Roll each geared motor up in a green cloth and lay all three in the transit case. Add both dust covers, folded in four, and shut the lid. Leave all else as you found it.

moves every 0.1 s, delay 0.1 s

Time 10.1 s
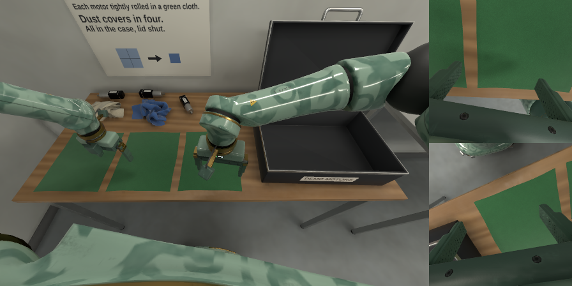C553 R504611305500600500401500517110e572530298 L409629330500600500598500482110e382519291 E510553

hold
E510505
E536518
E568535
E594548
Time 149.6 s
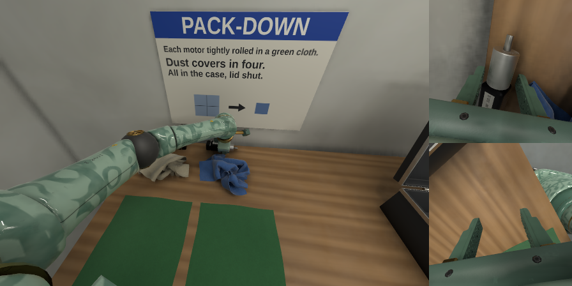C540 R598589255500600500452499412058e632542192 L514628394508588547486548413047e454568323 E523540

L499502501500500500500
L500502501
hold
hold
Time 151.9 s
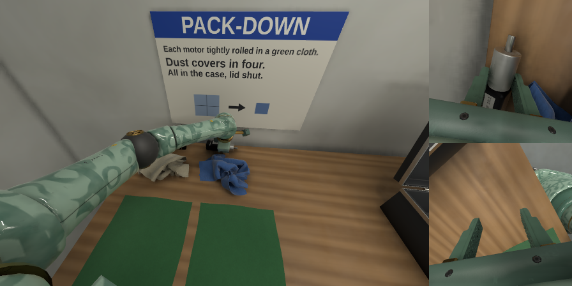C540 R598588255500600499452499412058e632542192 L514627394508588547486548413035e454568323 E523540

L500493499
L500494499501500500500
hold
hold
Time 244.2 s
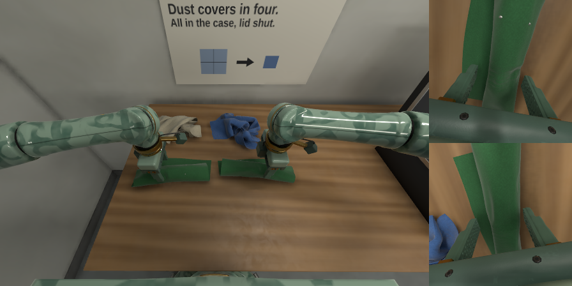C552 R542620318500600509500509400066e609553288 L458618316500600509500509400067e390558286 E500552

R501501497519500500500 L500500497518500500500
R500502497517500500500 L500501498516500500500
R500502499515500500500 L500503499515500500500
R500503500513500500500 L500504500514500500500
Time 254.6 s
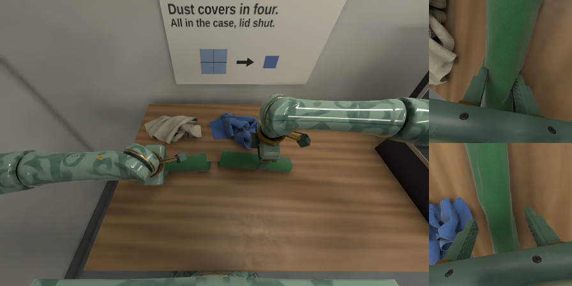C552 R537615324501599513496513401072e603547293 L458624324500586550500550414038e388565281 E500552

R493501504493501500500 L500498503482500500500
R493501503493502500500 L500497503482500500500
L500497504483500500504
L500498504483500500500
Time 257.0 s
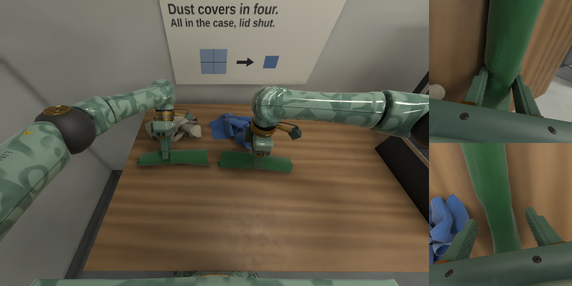C552 R533616326501600500493500400072e598547296 L458622331500578437499437422036e428558304 E500552

L499498503500500500512
L499497503
L500497503501499500510
L500496503504499500500
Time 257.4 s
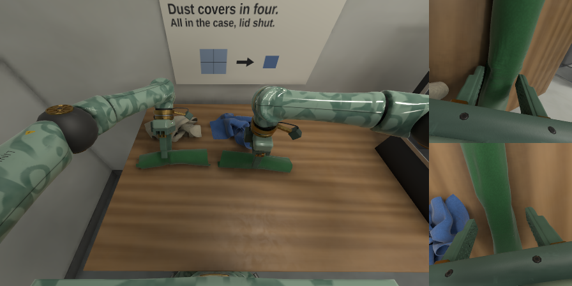C552 R533616326501600500493500400072e598547296 L457622333500578437500437422058e429558304 E500552

L500494503508500500510
L500493503509500500500
L500493503510500500500
L502493502511500500500
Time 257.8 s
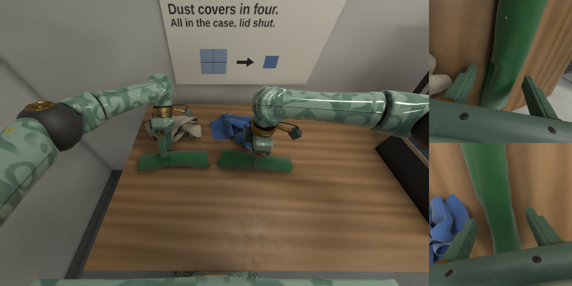C552 R533616326501600500493500400072e598547296 L458619334500584446500446416068e423556303 E500552

L503492501512500500503
L504491500513500500500
L504490500513500500500
L504490500513500500500
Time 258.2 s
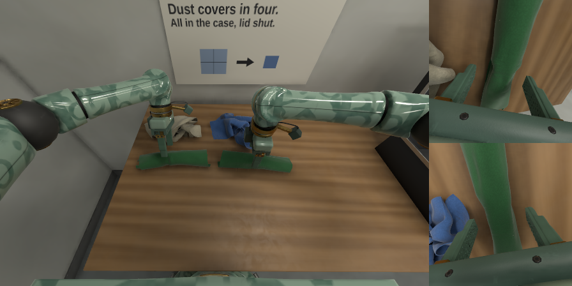C552 R533616326501600500493500400072e598547296 L459616335500593463500463407071e414553301 E500552

L504491500512500500500
L506496498511500499500
L509500496511500499500
L509502495511500500500
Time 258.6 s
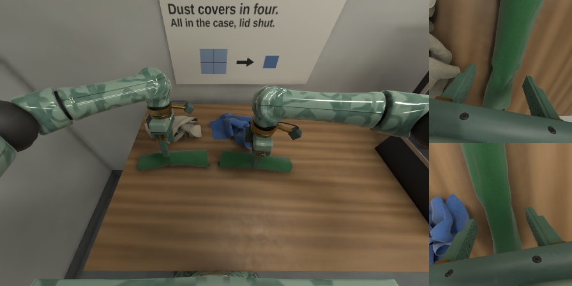C552 R533616326501600500493500400072e598547296 L461614334500598480500480402071e407551299 E500552

L510502494511500500500
L510502494511500500500
L509502495510500500500
L505501497506500500500
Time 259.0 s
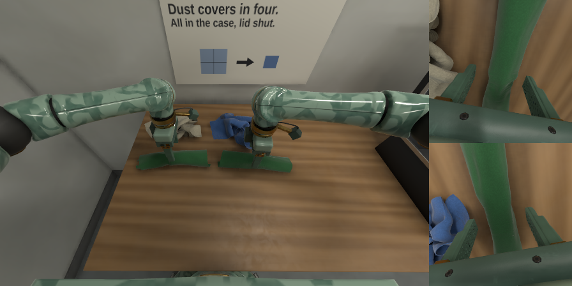C552 R533616326501600500493500400072e598547296 L465614332500600496500496400071e404552297 E500552

hold
hold
R497508500500500501496 L499509496500501500500
R494517500500500501493 L499517492500501501497
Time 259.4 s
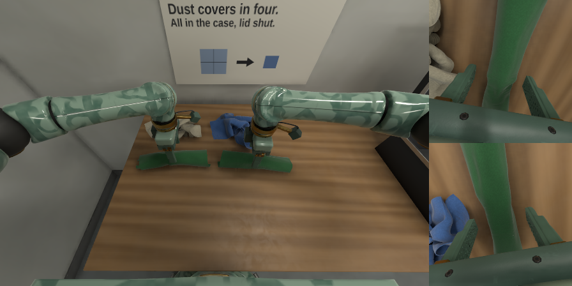C552 R533616326500600500493500400072e598547296 L466615332500600500500500400071e403553297 E500552

R495520500500500501495 L499520494
R498517500500500500495 L500517498
R500517500500500500500 L500517499
R500516499 L500516499
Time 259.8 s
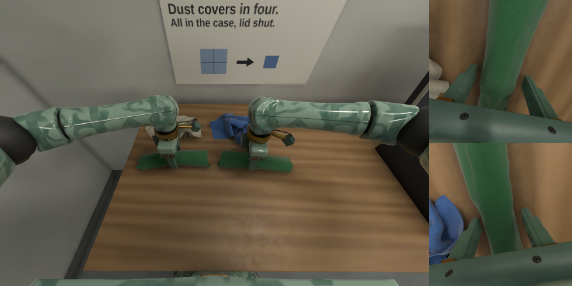C552 R532624326500600500493500400060e596552296 L466623330499600500500500400068e403557296 E500552

R501509500 L500509499
R501503500 L500502499500500500497
hold
R500499499500500500493 L500500500500500500494
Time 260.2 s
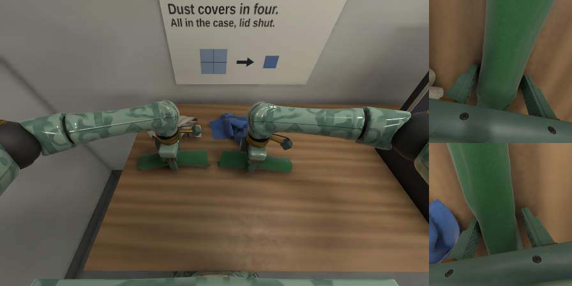C552 R532628326499600500493500400060e596555296 L466627330500600500500500400065e404559295 E500552

hold
hold
hold
R500500500500500500494 L500499499501500500493
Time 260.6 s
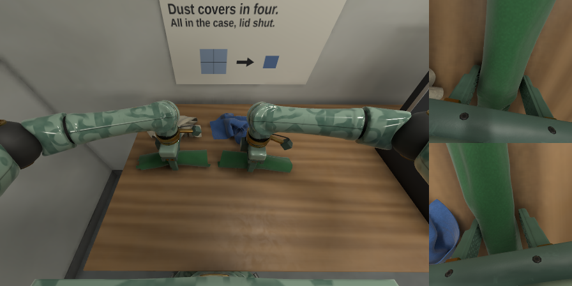C552 R532628326499600499493499400053e596555296 L466627330500600500500500400059e404560295 E500552

hold
hold
hold
R500499499500500500497 L500499500500500500497
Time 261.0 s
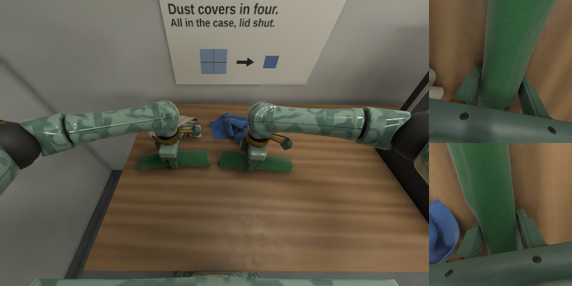C552 R532628326499600499493499400047e596555296 L466627330499600501500501400052e404560295 E500552

hold
R500499499500500500497 L501499499500500500496
hold
hold
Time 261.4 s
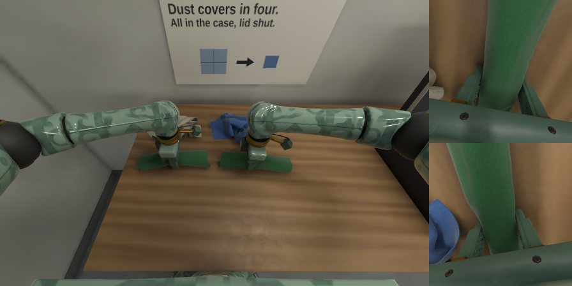C552 R532628326499600499493499400042e596555296 L466627330499600500500500400049e404560295 E500552

R500500499500500500497 L500500499500500500504
hold
R500500499500500500496
hold
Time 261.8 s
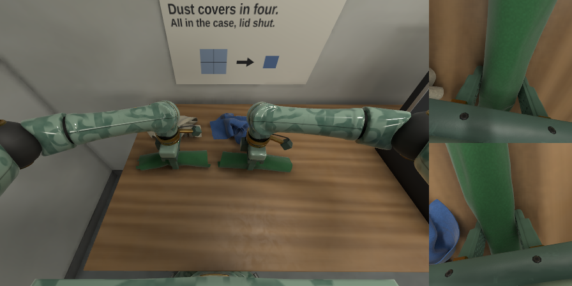C552 R532628326499600500493500400041e596555296 L466627330499600501500501400049e404560295 E500552

R500500500500500500504
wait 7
R500497499 L500496500
R500494499 L500493500
R500491500 L500491500
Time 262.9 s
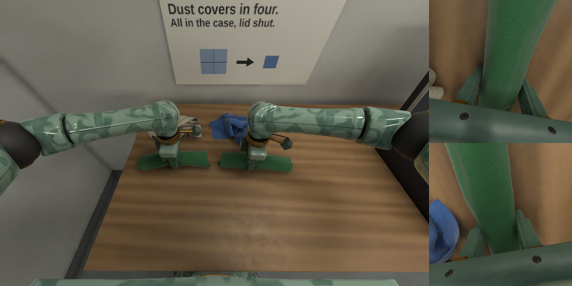C552 R532628326500600499493499400040e596555296 L466627330499600500500500400049e404559295 E500552

R500489499 L500489499
R501485497 L500484497
R502479496 L500478496
R502476496 L499476495
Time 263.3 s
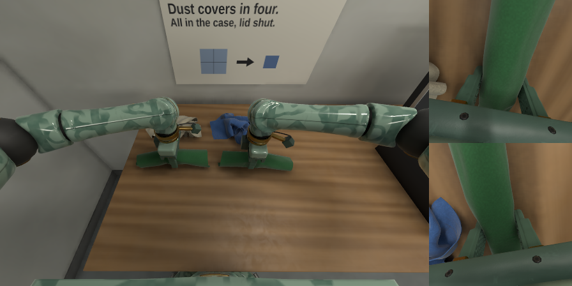C552 R532624325500600499493499400040e597553296 L466623329499600500500500400049e403557295 E500552

R502478496 L499479495
R501486497 L500487496
hold
L500497499
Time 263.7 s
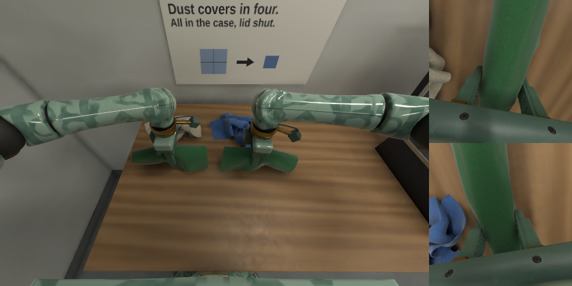C552 R533617325499600499493499400040e598548296 L466616328499600500500500400049e402553296 E500552

hold
hold
L500498499
hold
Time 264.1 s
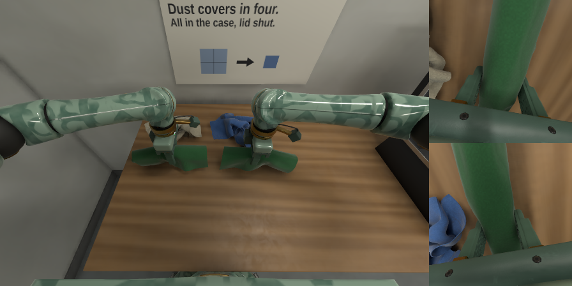C552 R533617324500600499493499400040e598548296 L466615328499600500500500400049e402552295 E500552

R500497498
L500498498500500499500
hold
hold
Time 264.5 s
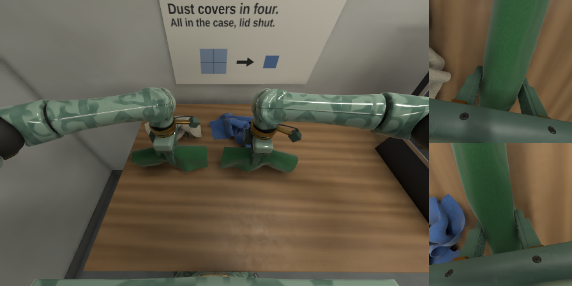C552 R533616324500600499493499400040e598548296 L466616328500600500500500400049e401553295 E500552

hold
hold
hold
hold
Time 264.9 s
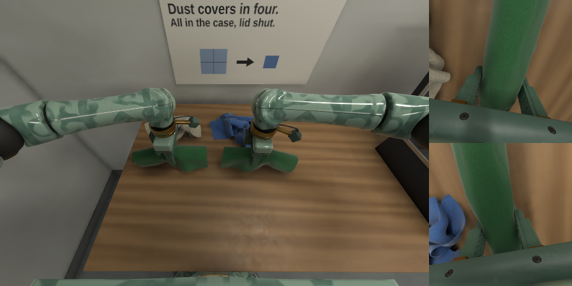C552 R533617324500600499493499400040e598548296 L466616328500600500500500400049e401553295 E500552

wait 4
R501481497500499500500 L499481496
R501466496500498500500 L498465494
R501458496501498500500 L497458492
R502459495501498500500 L496460491
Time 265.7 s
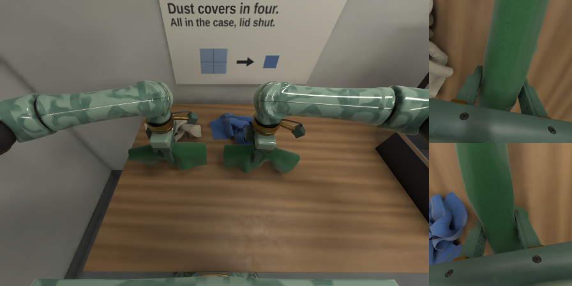C552 R533610324499600499495499400040e599544295 L465609326500600500500500400049e400549295 E500552

R502459496501498500500 L496459492
R501460496501498499500 L497459492
R501460495501498499500 L497460492
R501462495500498500500 L497462493
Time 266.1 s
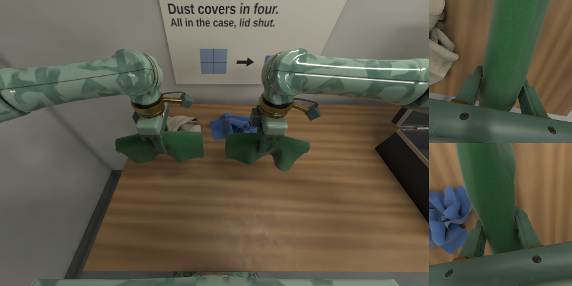C552 R534594322499600500498500400040e601533295 L463593323500600500500500400049e397538294 E500552

R501475497 L498475495
hold
hold
hold
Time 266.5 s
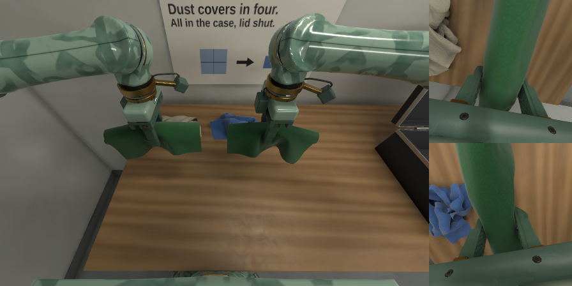C552 R534584321500600500500500400040e602527294 L462583322500600500499500400049e396531293 E500552

L500497499500499500500
hold
L500497499500500500500
hold
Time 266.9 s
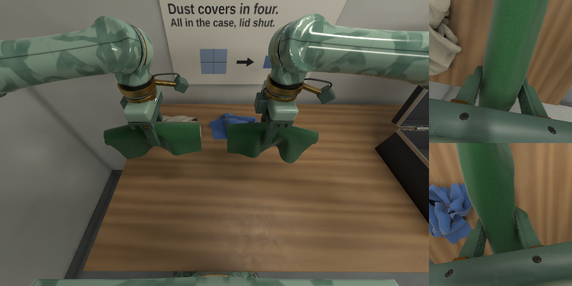C552 R534584321500600500500500400040e602527294 L463583322500600500500500400049e396531293 E500552

B500496500
B499485500
B499471500
L505497498 B498460500
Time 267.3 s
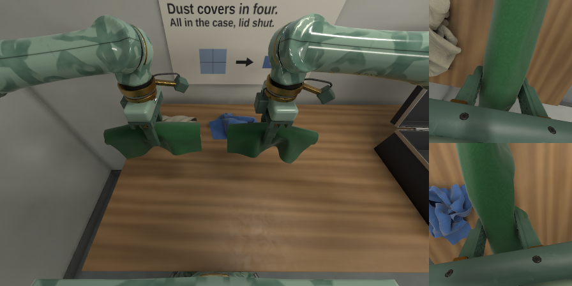C552 R535584321500600500500500400040e603527294 L463583322500600500500500400049e397531293 E500552

B498456500
B498458500
B498465500
B499477500
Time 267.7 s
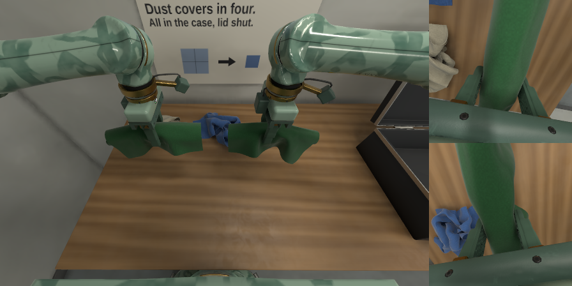C552 R534584321499600500500500400040e601527294 L463583321499600500500500400049e395531294 E500552

hold
hold
B500499500
B500498500
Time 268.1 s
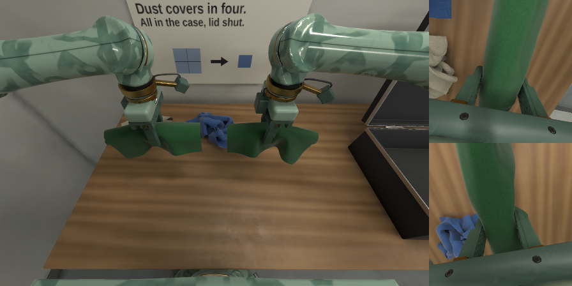C552 R534584321499600500500500400040e602527294 L463583321500600500500500400049e396531293 E500552

B500498500
B500497500
B500497500
B500496500
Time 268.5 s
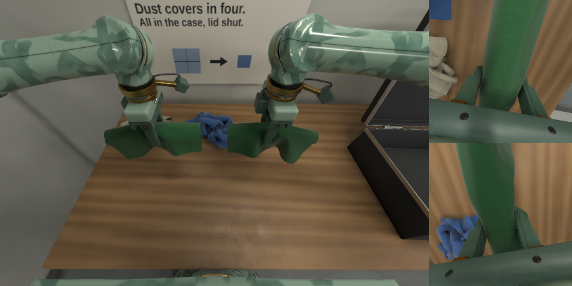C552 R534584321499600500499500400040e602527294 L463583321500600500500500400049e396531293 E500552

B499495500
B499495500
B500494500
B500493500
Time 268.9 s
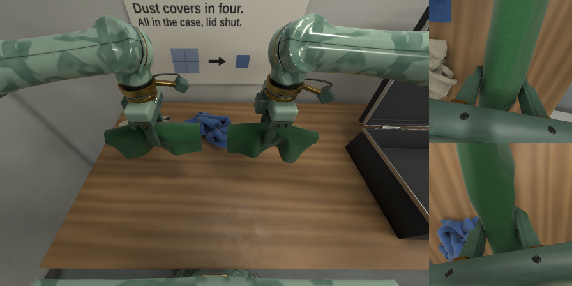C552 R534584321499600500500500400040e601527294 L463583322500600500500500400049e396531294 E500552

B500493500
B500493500
B499492500
B499492500
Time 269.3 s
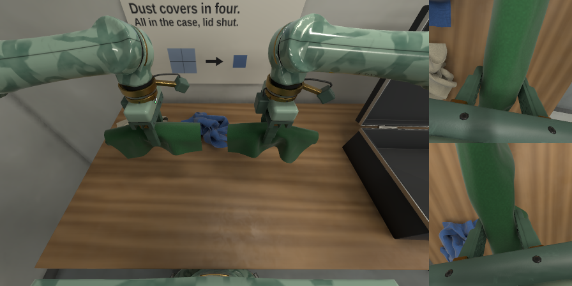C552 R534584321500600500500500400040e602527294 L463583322500600500500500400049e396531293 E500552

B500491500
B500490500
B500490500
B499491500
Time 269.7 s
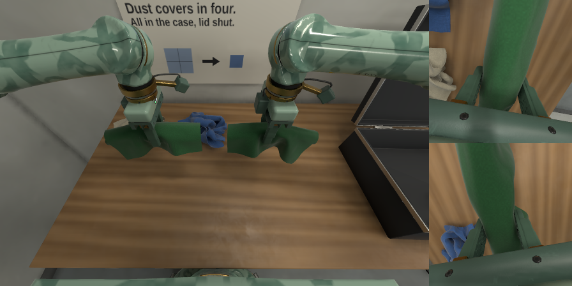C552 R534584321500600500499500400040e602527294 L463583321500600500500500400049e396531293 E500552

B499490500
B500489500
B500489500
B499489500
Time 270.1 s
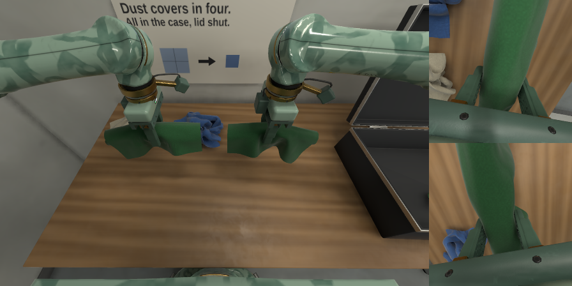C552 R534584321500600500499500400040e602527294 L463583322500600500500500400049e396531294 E500552

B499489500
B500489500
L500497499 B500489500
B499489500
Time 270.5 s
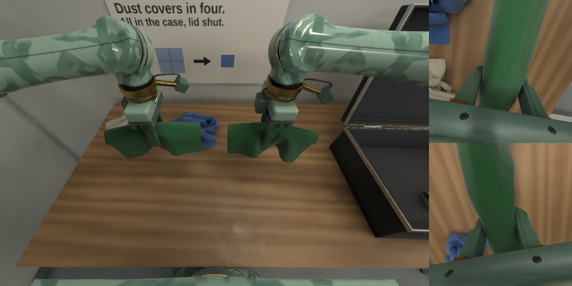C552 R534584321500600500499500400040e602527294 L463583322500600500500500400049e396531294 E500552

B499489500
B500489500
B500489500
B499489500
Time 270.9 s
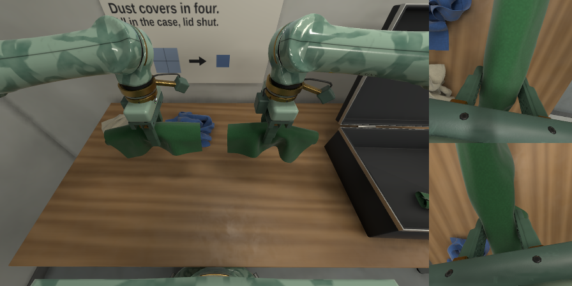C552 R534584321500600500500500400040e602527294 L463583322500600500500500400049e396531294 E500552

B499489500
B500489500
B500490500
B499490500
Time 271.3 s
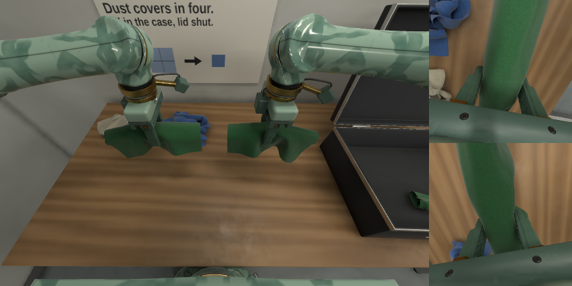C552 R534584321500600500500500400040e602527294 L463583322500600500500500400049e396531294 E500552

B499490500
B500491500
B500491500
B500491500
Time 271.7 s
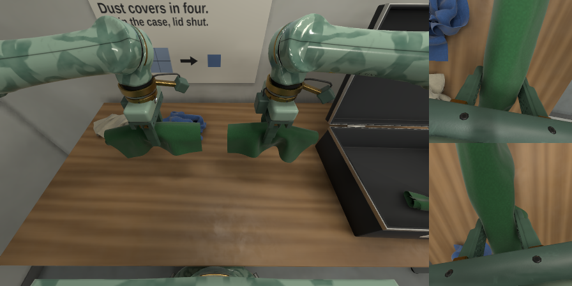C552 R534584321500600500500500400040e602527294 L463583322500600500500500400049e396531294 E500552

B499492500
B499492500
B500493500
B500493500
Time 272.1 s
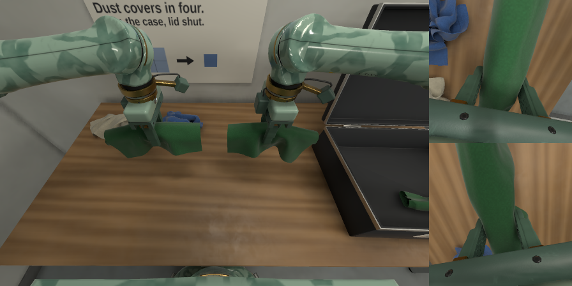C552 R534584321500600500500500400040e602527294 L463583322500600500500500400049e396531294 E500552

B500494500
B500495500
B500495500
B499495500
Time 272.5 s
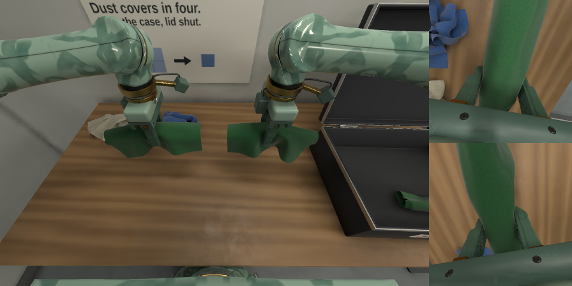C552 R534584321500600500500500400040e602527294 L463583322500600500500500400049e396531293 E500552

B499496500
B500497500
B500497500
hold
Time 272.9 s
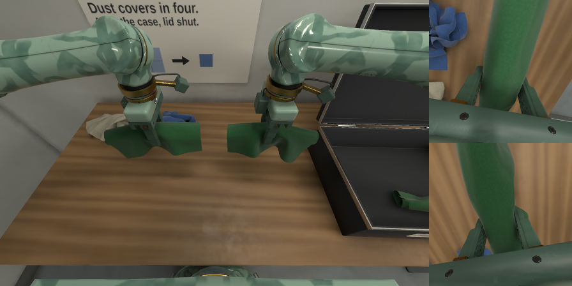C552 R534584321499600500500500400040e601527294 L463583322500600500500500400049e396531294 E500552

B500499500
hold
B500496500
B499486500
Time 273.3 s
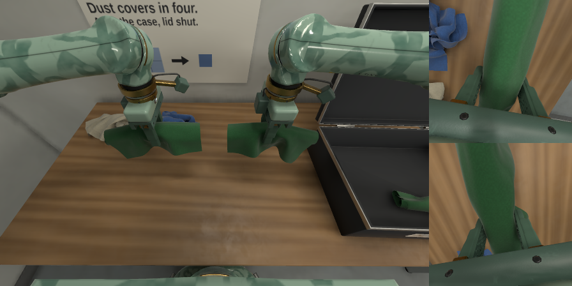C552 R534584321500600500500500400040e602527294 L463583322500600500500500400049e396531293 E500552

B499472500
B498461500
B498456500
B498457500
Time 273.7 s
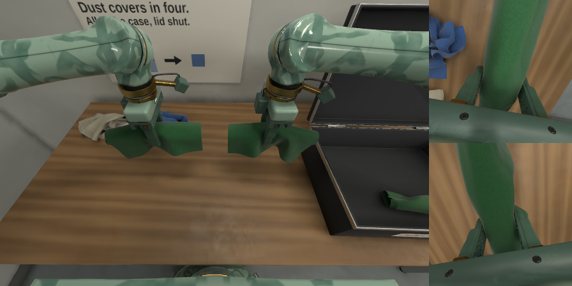C552 R534584321500600500499500400040e602527294 L463583322500600500500500400049e396531293 E500552

B498464500
B499476500
B500489500
hold
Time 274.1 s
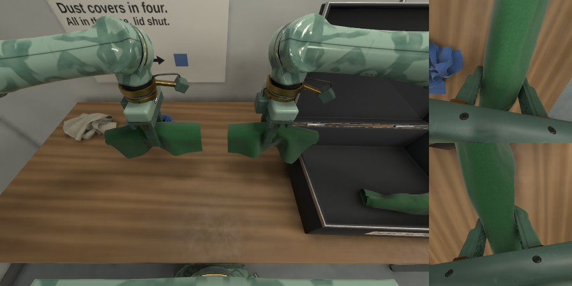C552 R534584321499600500500500400040e601527294 L462583322499600500500500400049e395531294 E500552

B500499500
hold
B500498500
B500497500
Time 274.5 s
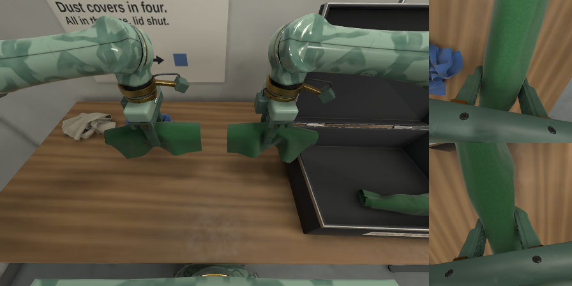C552 R534584321500600500500500400040e602527294 L463583322500600500500500400049e396531293 E500552

B500496500
B500496500
B499496500
B499495500
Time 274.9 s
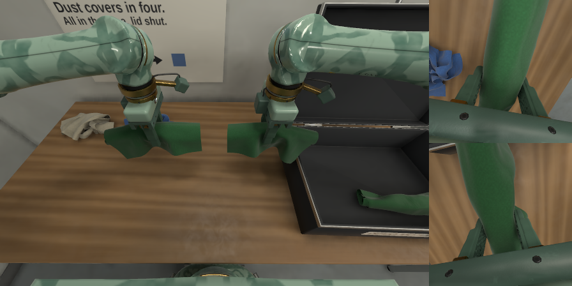C552 R534584321500600500499500400040e602527294 L463583322500600500500500400049e396531293 E500552

B500494500
B500494500
B500493500
B500492500
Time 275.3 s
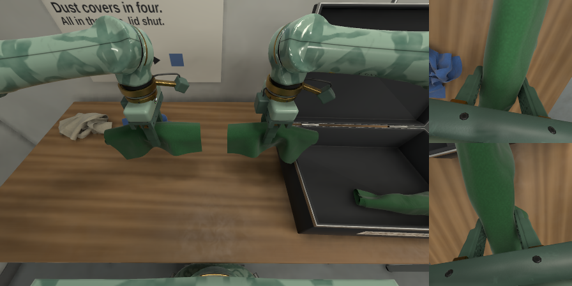C552 R534584321500600500500500400040e602527294 L463583322500600500500500400049e396531293 E500552

B499492500
B499492500
B500491500
B500491500
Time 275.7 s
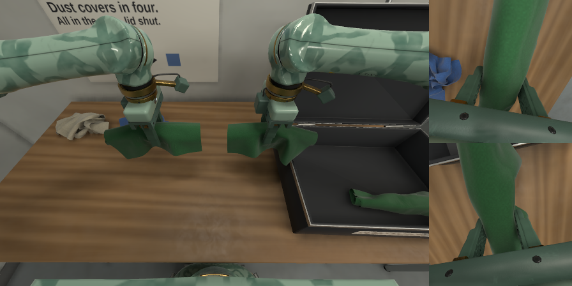C552 R534584321500600500500500400040e602527294 L463583322500600500500500400049e396531294 E500552

B499491500
B499490500
B500489500
B500490500
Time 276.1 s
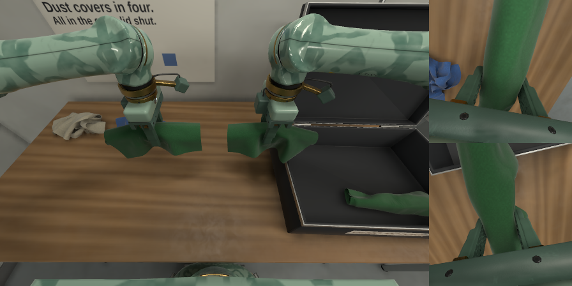C552 R534584321500600500500500400040e602527294 L463583322500600500500500400049e396531294 E500552

B500490500
B499489500
B499489500
B499489500
